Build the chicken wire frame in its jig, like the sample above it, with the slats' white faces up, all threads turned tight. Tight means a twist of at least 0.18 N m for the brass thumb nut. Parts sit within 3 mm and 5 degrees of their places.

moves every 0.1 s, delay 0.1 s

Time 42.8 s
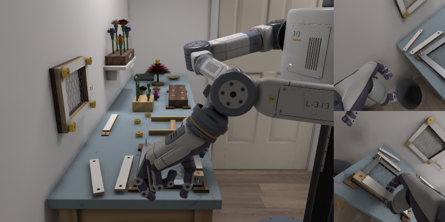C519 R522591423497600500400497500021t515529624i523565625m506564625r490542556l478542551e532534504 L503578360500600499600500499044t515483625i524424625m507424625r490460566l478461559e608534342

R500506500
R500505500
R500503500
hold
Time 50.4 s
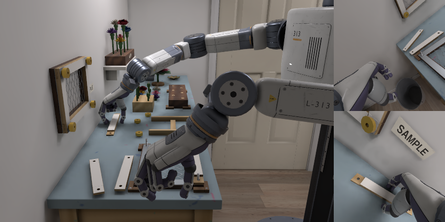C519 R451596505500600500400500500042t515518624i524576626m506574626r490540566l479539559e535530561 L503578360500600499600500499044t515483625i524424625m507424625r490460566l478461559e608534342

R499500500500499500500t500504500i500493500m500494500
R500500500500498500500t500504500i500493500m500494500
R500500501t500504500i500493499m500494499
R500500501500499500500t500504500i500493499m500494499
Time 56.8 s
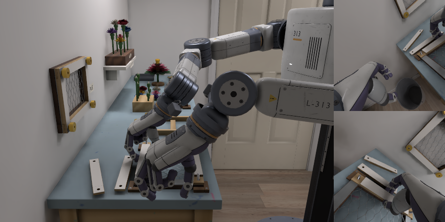C519 R485593424498600499400498501021t515526624i523562624m506562625r490543556l478542551e531531504 L503578360500600499600500499044t515483625i524424625m507424625r490460566l478461559e608534342

Rt500498500i500502500m500502500
R500499500t500496500i500504500m500504500
R500497500t500493500i500508500m500511500r500499502l500499501
R499496500t500495500i500508500r500498504l500498503
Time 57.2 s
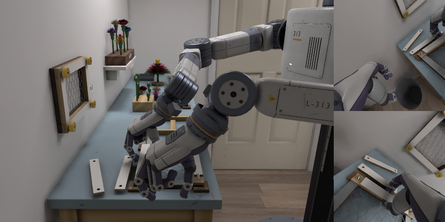C519 R485593424498600499400498501028t515523624i523566625m506566625r490543556l478542551e531531504 L503578360500600499600500499044t515483625i524424625m507424625r490460566l478461559e608534342

Rt500499500m500506500r500497505l501498506
R500499500r500499506l500500504
Rl500500503
Ri501501501m501500500r500501503l500500502
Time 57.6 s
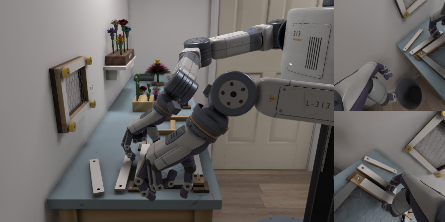C519 R485592424498600499400498501038t515520624i523572625m506574626r490540563l478540557e531530504 L503578360500600499600500499044t515483625i524424625m507424625r490460566l478461559e608534342

Rt500498500i501503501m501502500r500500502 Lt500499500
R500499500r500500502 Lt500498500i500501500m500501500
R500498500l501500501 Lt500497500i500503500m500503500
R500497500 Lt500498500i500501500m500501500
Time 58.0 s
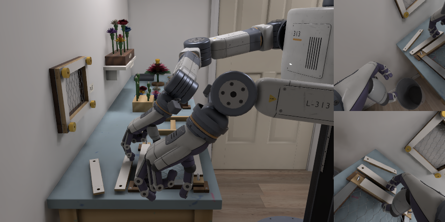C519 R485592424498600499400498501041t515519624i524575626m507576626r490541566l478540558e531530504 L503578360500600499600500499041t515481625i524425625m507425625r490460566l478461559e608534342

R500496500l500499501
R500492500r500499500l500499501 Li500501500m500501500
R500488501
R499483506500499500500
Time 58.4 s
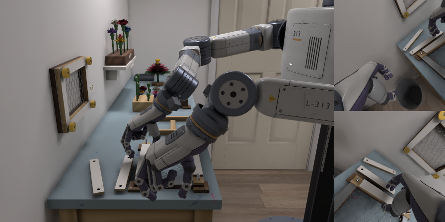C519 R485588424498600499400498501042t515518624i524575626m507576626r490540566l478539560e531528505 L503578360500600499600500499039t515480625i524426625m507426625r490460566l478461559e608534342

R498481514500498500500 L499500502
R496487528500495500500 L494501511
R493495543500492500500e492498549 L488502522
R491499554500491499500e495500560 L482503533
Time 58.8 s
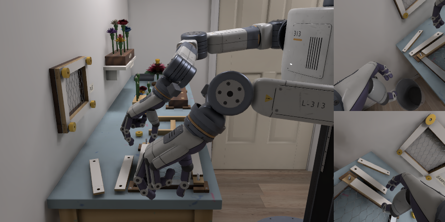C519 R484583435498600499400498494042t515518624i524575626m507576626r490540566l478539560e528525518 L501578364500600500600500499038t515480625i524427625m507427625r490460566l478461559e605534343

R491500560500490499500e500499566 L477504540
R491500561500489499500 L474504548
R492500561500489499500 L472505552
R491500561500489499500 L470506554
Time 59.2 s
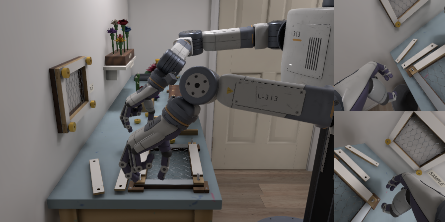C519 R480583461499600499402499479042t515518624i524575626m507576626r490540566l478539560e530524546 L490580384500600500600500499038t515480625i524427625m507427625r490460566l478461559e591537353

R491500562500489499500 L470506555e462502535
R491500562501489499500 L471506553e465499536
R491500562501489500500 L474507548
R492500558500489500500 L481514535
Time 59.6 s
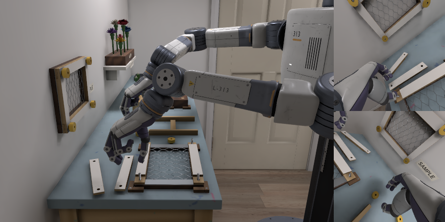C519 R476583487500600500407500463042t515518624i524575626m507576626r490540566l478539560e539523569 L477583406500600499600500499038t515480625i524427625m507427625r490460566l478461559e576538368

R492502554500490499500 L487521523
R493509542500492499500 L494523510501501500500
R496516529500495500500 L498519503
R498518514501497500500 L499511499
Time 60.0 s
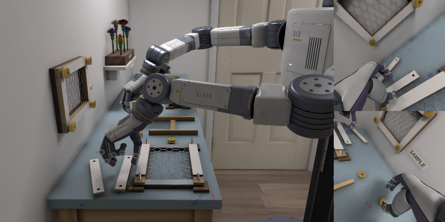C519 R473586506500600500412500452042t515518624i524575626m507576626r490540566l478539560e547523581 L474591412501600500600499498038t515480625i524427625m507427625r490460566l478461559e572542375

R499516505 L500505500
R500511500500500500500
R500506499
hold
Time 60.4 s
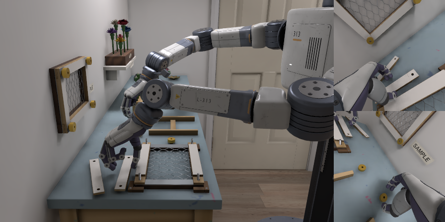C519 R473591507500600500413500451042t515518624i524575626m507576626r490540566l478539560e547525581 L474593412500600500600500498038t515480625i524427625m507427625r490460566l478461559e573542375

R500500500
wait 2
L500504500
L500507500
L499508500
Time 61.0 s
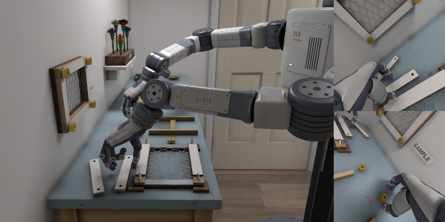C519 R473591507500600500413500452042t515518624i524575626m507576626r490540566l478539560e547525581 L474594412500600500600500498038t515480625i524427625m507427625r490460566l478461559e573543375

L498506499
L498505500
L498504500
L498503500
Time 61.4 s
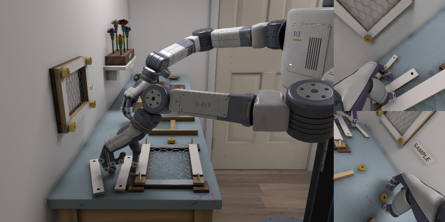C519 R473591507500600500413500452042t515518624i524575626m507576626r490540566l478539560e547525581 L473596412501600500600499498038t515479625i524427625m507427625r490460566l478461559e572544376

L498502500
hold
hold
Lt500501499
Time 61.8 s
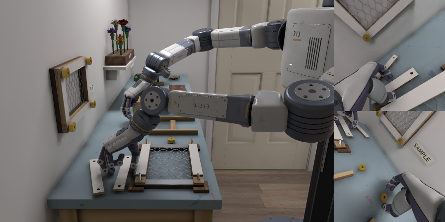C519 R473591507500600500413500452042t515518624i524575626m507576626r490540566l478539560e547525581 L472597412501600500600499498038t515479625i524427625m507427625r490460566l478461559e572544377

hold
Lt500496500i500505500m500505500
hold
Li500505500m500505500
Lt500496500i500505500m500505500
Lt500496500i500505500m500505500
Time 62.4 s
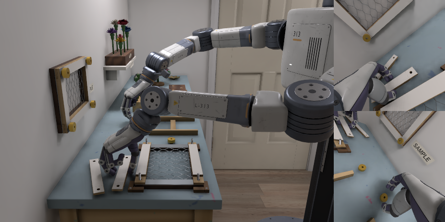C519 R473591507500600500413500452042t515518624i524575626m507576626r490540566l478539560e547525581 L472597412500600500600500498029t515476624i524432625m507431625r490460566l478461559e572544377

Lt500496500i500505500m500505500
Lt500501500m500503500
Lt500493499i499503499m499503499
Lt501485496i499506498m499505497r500500498l501499498
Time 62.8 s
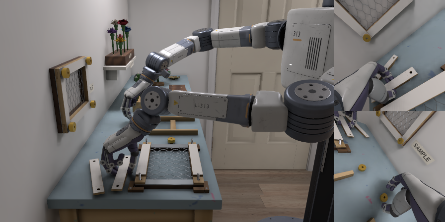C519 R473591507500600500413500452042t515518624i524575626m507576626r490540566l478539560e547525581 L472597412500600500600500498023t515475625i524437626m506436626r490460566l478461559e572544377

Lt502479494i499508497m499507496r500500497
Lt502481494r500500497l501499497
Lt502481495i499510497m500509497r500500497
Lr500500497l500500498
Lr500500497l500500498
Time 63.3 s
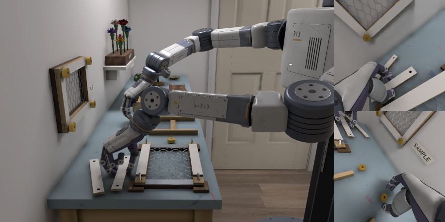C519 R473591507500600500413500452042t515518624i524575626m507576626r490540566l478539560e547525581 L472597412500600500600500498021t515472624i524436625m506436625r490460562l479460556e572544377

hold
L500498500r500499497l500499498
L500488500
L501477499500501500500
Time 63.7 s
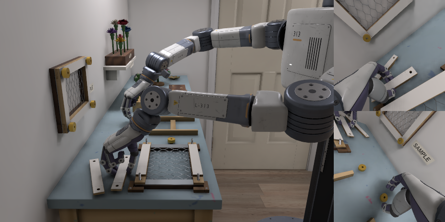C519 R473591507500600500413500452042t515518624i524575626m507576626r490540566l478539560e547525581 L472595412500600500600500498021t515472624i524436625m506436625r490459558l478459553e572543376

L506470497500508500500r500499498l500499498
L512471494500517500500
L518479491500526500500e513489476
L522490489500531500500r499498499
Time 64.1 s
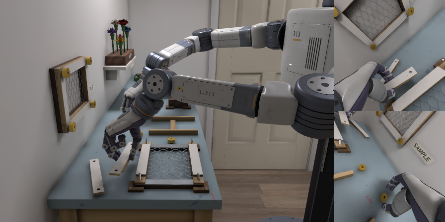C519 R473591507500600500413500452042t515518624i524575626m507576626r490540566l478539560e547525581 L477583410500600500597500475021t515472624i524436625m506436625r490459556l478458551e575539369

L523497489500533500500
L523500489500534500500
L523501489501534500500
L524500488501535500500
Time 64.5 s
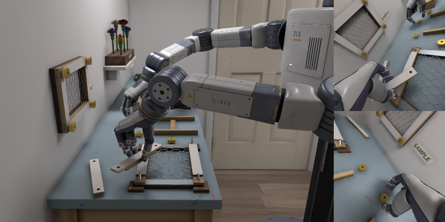C519 R473591507500600500413500452042t515518624i524575626m507576626r490540566l478539560e547525581 L487583405500600500573500432021t515472624i524436625m506436625r490457556l478458551e581540363

L524500489500534500500
L523501489500534499500
L522501490500532499500
L520500491500530500500
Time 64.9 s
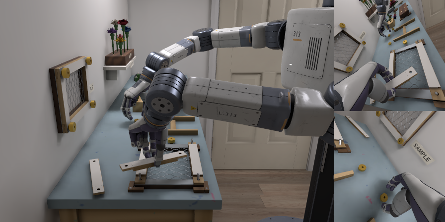C519 R473591507500600500413500452042t515518624i524575626m507576626r490540566l478539560e547525581 L497583401500600501532501405021t515472624i524436625m506436625r490457556l478458551e581540363

L518503492499526500500
L514506493499521499500
L509509496500514499500
L505511498500508499500
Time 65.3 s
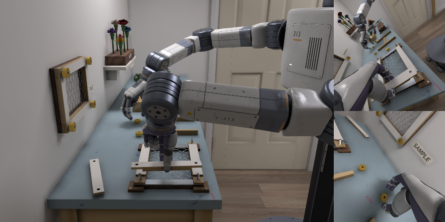C519 R473591507500600500413500452042t515518624i524575626m507576626r490540566l478539560e547525581 L503585398500600500501500400021t515472624i524436625m506436625r490457556l478458551e580540364

L503509499
L501505499
Le500498499
L500501500
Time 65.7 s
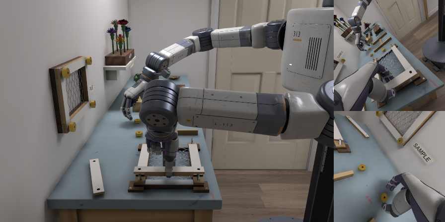C519 R473591507500600500413500452042t515518624i524575626m507576626r490540566l478539560e547525581 L504587398500600500499500400021t515472624i524436625m506436625r490457556l478458551e579541365

hold
hold
hold
L500501500500500501500
L500502501500500502500
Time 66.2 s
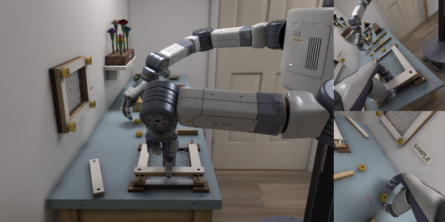C519 R473591507500600500413500452042t515518624i524575626m507576626r490540566l478539560e547525581 L504588398500600500499500400021t515472624i524436625m506436625r490457556l478458551e580541365

L500502501
L500502500
L500503500
L500505500
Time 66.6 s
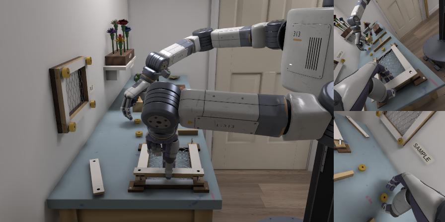C519 R473591507500600500413500452042t515518624i524575626m507576626r490540566l478539560e547525581 L504589398499600500499500400021t515472624i524436625m506436625r490457556l478458551e580542364

L500505500
L500506500
L500506500
L499505499
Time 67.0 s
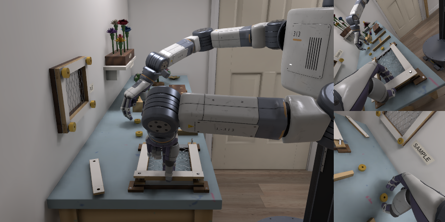C519 R473591507500600500413500452042t515518624i524575626m507576626r490540566l478539560e547525581 L504591398499600500499500400021t515472624i524436625m506436625r490457556l478458551e580543365

L499504499
L499504499
L501503499
L503502499
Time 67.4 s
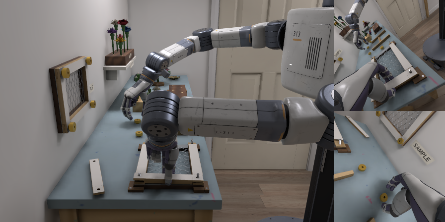C519 R473591507500600500413500452042t515518624i524575626m507576626r490540566l478539560e547525581 L504592398499600500499500400021t515472624i524436625m507436625r490457556l478458551e580543365

L503503499
L501504500
L500505500500500500500
hold
L500500500
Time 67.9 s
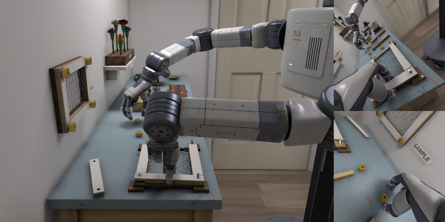C519 R473591507500600500413500452042t515518624i524575626m507576626r490540566l478539560e547525581 L504593398498600500499500400021t515472624i524437625m506436625r490457556l478458551e581544365

L501501499
hold
hold
L500500500
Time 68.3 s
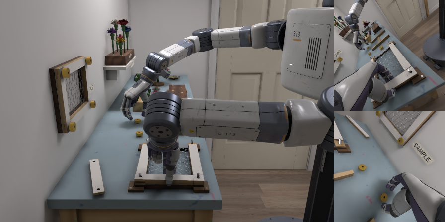C519 R473591507500600500413500452042t515518624i524575626m507576626r490540566l478539560e547525581 L504593398498600500499500400021t515472624i524436625m506436625r490457556l478458551e581544365

hold
L501500499t502485496i498508498m500507498
L501500498t501494499i499503499m500503499
L501499497t500501500i500499500m500499500
Lt500503500i501497500m500497500
L500498498t500505500i500496500m500496500
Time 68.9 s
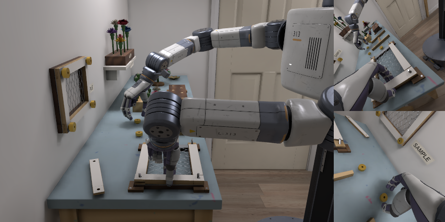C519 R473591507500600500413500452042t515518624i524575626m507576626r490540566l478539560e547525581 L504593397498600500499500400025t515473624i524433626m507433626r490457556l478458551e581544364

L500497499t500507500i500492499m500492499r500501502l500500502
L500496500i500492499m499493499r500502506l501502505
Li500496500m500496500r500501505l501503504
Lt500501500m499500500l501502504
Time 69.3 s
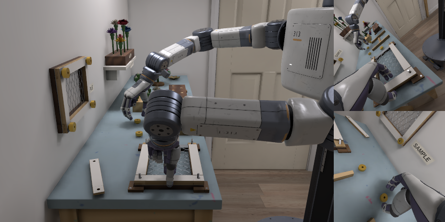C519 R473591507500600500413500452042t515518624i524575626m507576626r490540566l478539560e547525581 L504591397498600500499500400039t515480624i524425625m506425625r490459561l479460555e581543364

Li500502500m500501500r500502503l500500503
Lr500502504
Lt500494500i500505500m500505500r500501504l500500503
L500502502m500505500
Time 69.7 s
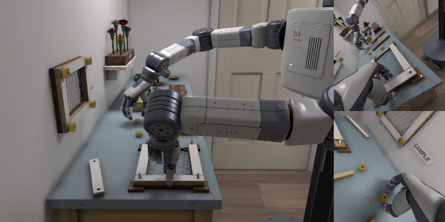C519 R473591507500600500413500452042t515518624i524575626m507576626r490540566l478539560e547525581 L504591397498600500499500400036t515479625i524428625m506428625r490461565l478460559e581543364

L500504504i500505500m500505500
L500504503t500495500i500505500m500505500
L500503501i500505500m500505500
Lt501500500i500505500m500505500
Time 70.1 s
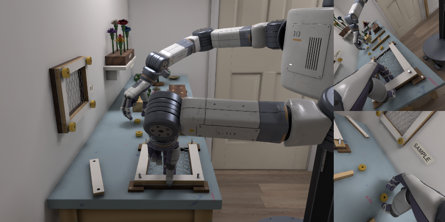C519 R473591507500600500413500452042t515518624i524575626m507576626r490540566l478539560e547525581 L504593398498600500499500400024t515473625i524434625m506434625r490460566l478461560e581544365

Lt500499500i500501500m500501500
Lt501491498i499502499m500502499r500499499l501500499
Lt501483495i499505498m500505497r500500497l501500497
Lt502479494i499508498m500508497
Lt502481494i499508498m500508497r500500497l501500497
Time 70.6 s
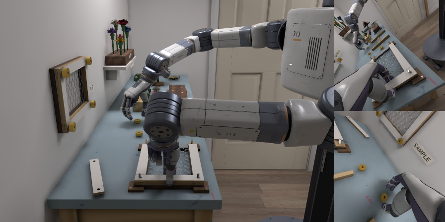C519 R473591507500600500413500452042t515518624i524575626m507576626r490540566l478539560e547525581 L504593398498600500499500400021t515472624i524435625m506435625r490460564l479461558e581544365

Li499509498r500500497
Lm499509497r500500497l501500498
Lt501485496i499507498m499507498l500500498
Lt500494499i499503499m500503499r500499500l500499500
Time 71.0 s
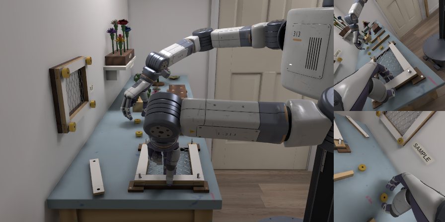C519 R473591507500600500413500452042t515518624i524575626m507576626r490540566l478539560e547525581 L504593398498600500499500400021t515471624i524436625m506435625r490460561l479461555e581544365

L500499500t500501500i500499500m501499500r500500502l500500501
L500497500t500503500i500497500m501497500
L500495500t500504500i500495500m500495500
L500492500t500510500i500489500m500490500r500500502l500500502
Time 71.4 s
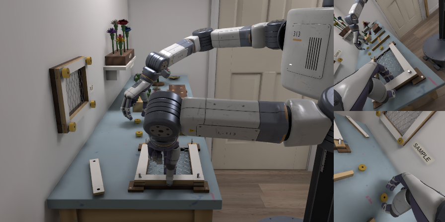C519 R473591507500600500413500452042t515518624i524575626m507576626r490540566l478539560e547525581 L504592398498600500499500400028t515475624i524433625m507432625r490460562l479460556e581544364

L499488500t500508500i500491500
L496483500500496500500r500500502
L493480501500492500500r500500502l500500502
L487485503500484500500
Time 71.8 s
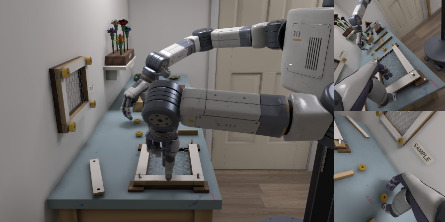C519 R473591507500600500413500452042t515518624i524575626m507576626r490540566l478539560e547525581 L503585398498600500504500400044t514483624i524424625m507424625r490461564l479460558e581541364

L479491505501477500500r500499501
L474497506501471500500r500499501
L471499506500468500500e499498501
L470500507500466500500e497496501
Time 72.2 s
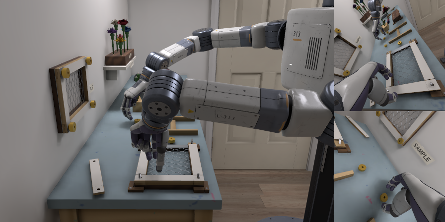C519 R473591507500600500413500452042t515518624i524575626m507576626r490540566l478539560e547525581 L493583400499600500543500410044t515483624i524424625m507424625r490460566l478460559e580541364

L470500507500466500500
L470501507500466500500
L470500506500466501500
L470500507500466501500
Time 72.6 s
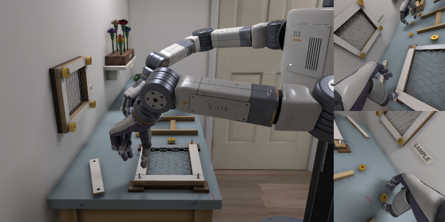C519 R473591507500600500413500452042t515518624i524575626m507576626r490540566l478539560e547525581 L480583403500600500581500442044t515483624i524424625m507424625r490460566l478460559e577539367

L470500507500466500500
L469500507500466500500
L470500507500466500500
L471502506499467500500
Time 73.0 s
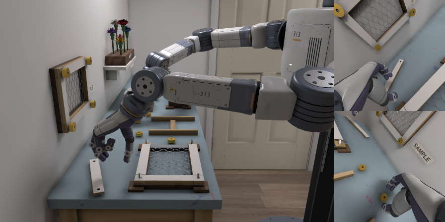C519 R473591507500600500413500452042t515518624i524575626m507576626r490540566l478539560e547525581 L467583406500600501599500488044t515483624i524424625m507424625r490460566l478460559e569536377

L472504506499469500500
L477511505499475500500
L483518504499480500500
L491520501499488500500
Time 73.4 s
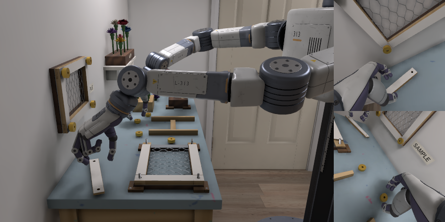C519 R473591507500600500413500452042t515518624i524575626m507576626r490540566l478539560e547525581 L457587408500600501597499526044t515483624i524424625m507424625r490460566l478460559e561534394

L497518500
L500512499500499500500
L500506500
L500503501
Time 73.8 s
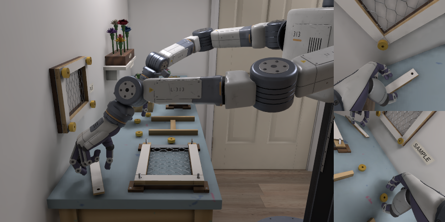C519 R473591507500600500413500452042t515518624i524575626m507576626r490540566l478539560e547525581 L456592408500600501595499530044t515483624i524424625m507424625r490460566l478460559e561536398

hold
hold
hold
L500505500t500494500i500505500m499505500
L500509500
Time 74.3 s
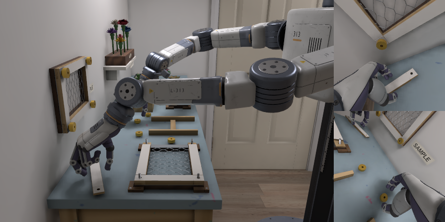C519 R473591507500600500413500452042t515518624i524575626m507576626r490540566l478539560e547525581 L456593408500600500595500530044t515483624i524424625m507424625r490460566l478460559e561536399

L500510500i500505500m500505500
L499507499t500495500i500505500m500505500
L500504500i500505500m500505500
Lt500495500i500505500m500505500
